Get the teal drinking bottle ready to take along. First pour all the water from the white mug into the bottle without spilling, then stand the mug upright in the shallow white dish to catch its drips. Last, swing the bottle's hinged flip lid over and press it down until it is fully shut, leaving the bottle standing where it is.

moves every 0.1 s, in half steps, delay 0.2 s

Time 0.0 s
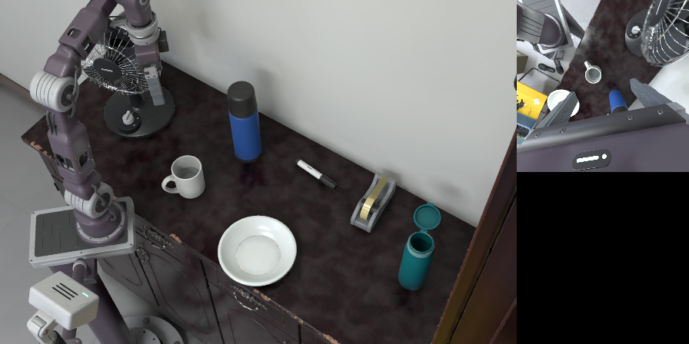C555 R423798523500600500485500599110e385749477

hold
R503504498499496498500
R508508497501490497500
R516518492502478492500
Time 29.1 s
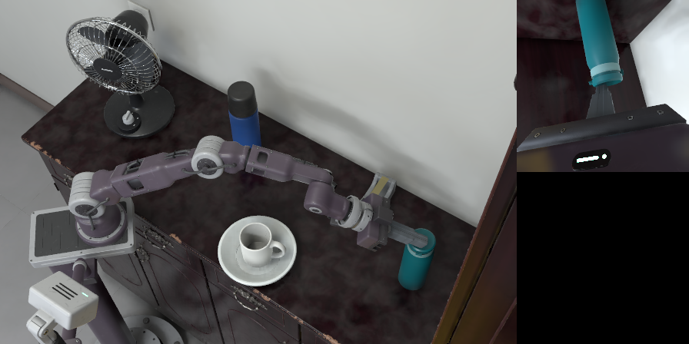C555 R571838434587548485517500598000e457797468

R478444503499500503540
R460426505498500501540
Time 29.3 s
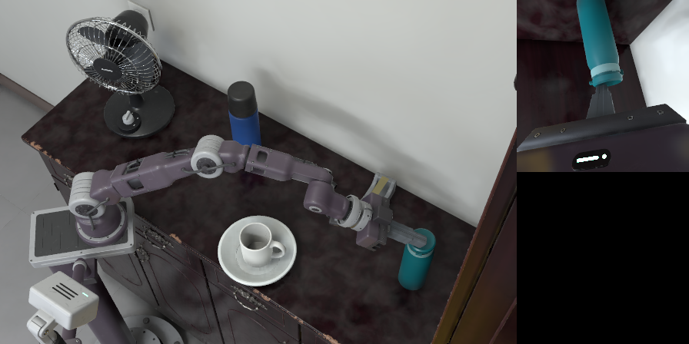C555 R570838434586549485517500598000e456797468

R446430510500500500540
R440444511501500502540
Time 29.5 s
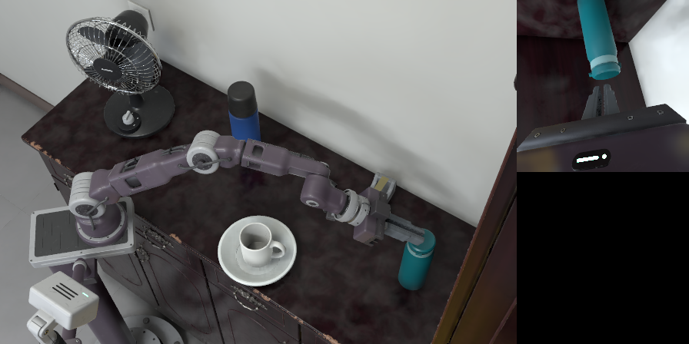C555 R567831434585550485517500598019e455793468

R442458510501500502540
R455474509500500500540
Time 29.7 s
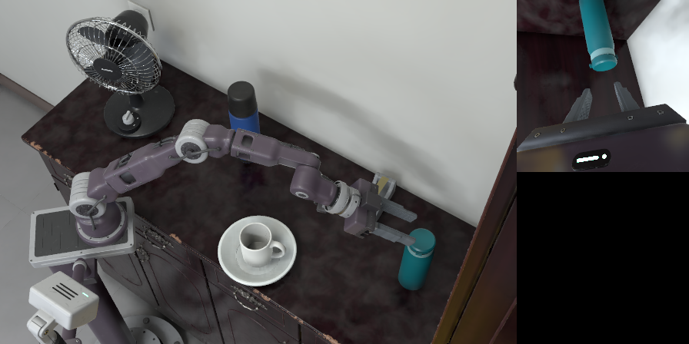C555 R562824435586550485517500598059e450785470

R470484506500500500522
hold
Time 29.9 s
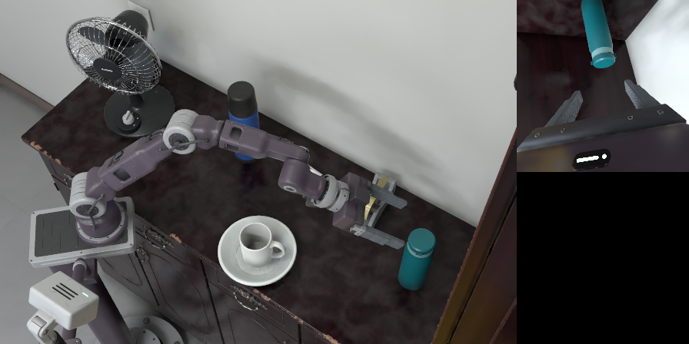C555 R556821436585550485517500598099e445779471

R494498499
hold
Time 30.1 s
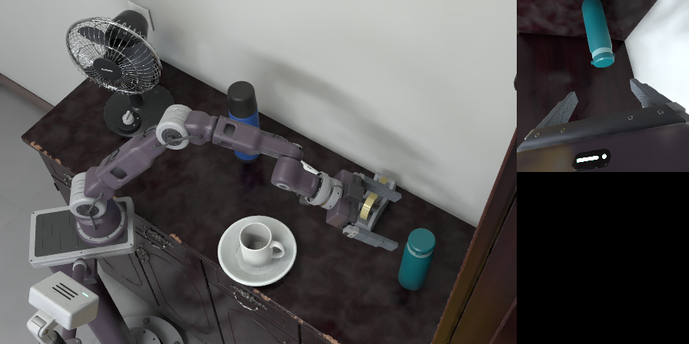C555 R553819437585550485517500598110e441775472

R500500500
hold
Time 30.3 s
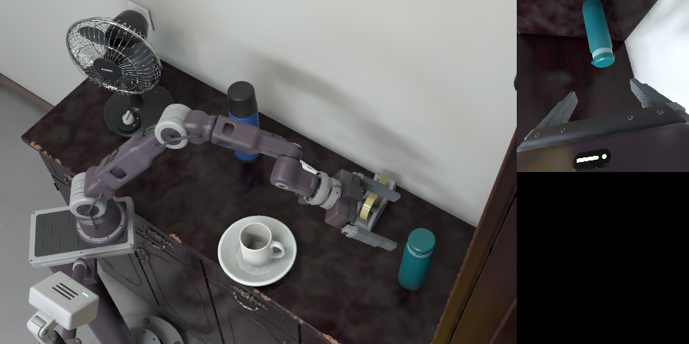C555 R553819437585550485517500598110e441775472

hold
hold
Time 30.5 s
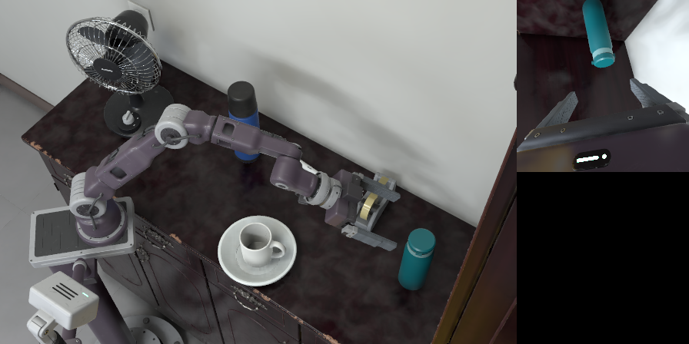C555 R553819437585550485517500598110e441775472

hold
hold
